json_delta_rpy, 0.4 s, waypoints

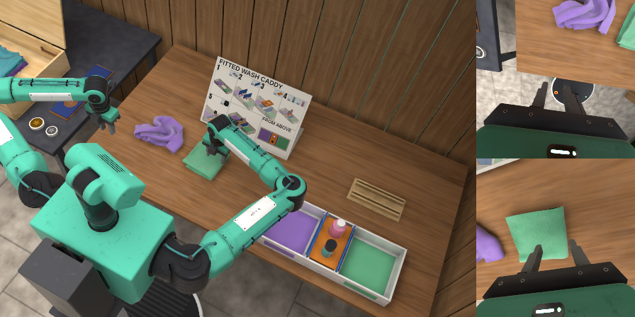R 604 -42 78, 0 5 -100, -6 -100 -5, 56. L 421 311 236, -1 -1 -100, 0 -100 1, 32. Base. Camera -265 -488 1562, 51 21 -84, 46 -89 6

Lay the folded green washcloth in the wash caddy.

{"right": {"position": {"x": -0.5, "y": -33.7, "z": -0.7}, "rotation": {"roll": 8.4, "pitch": 0.0, "yaw": -0.6}}, "left": {"position": {"x": -0.4, "y": -0.5, "z": -0.5}, "rotation": {"roll": 0.1, "pitch": 0.1, "yaw": 0.0}}, "base": {"forward": -0.2, "left": 0.0, "turn_left": 0.0}}
